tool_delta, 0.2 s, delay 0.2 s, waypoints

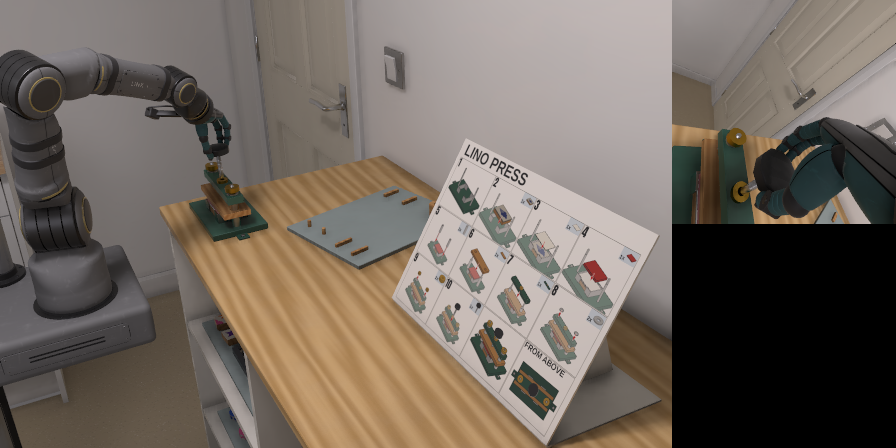R -290 541 1532, 5 99 13, 36 -14 92, 44, tips 12 11 104, 20 68 105, 6 68 105. Base. Camera 1652, -3 43 90, 100 7 0

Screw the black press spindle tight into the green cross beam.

R500499506500500500486t501511499i499495500m500494499 B500500500
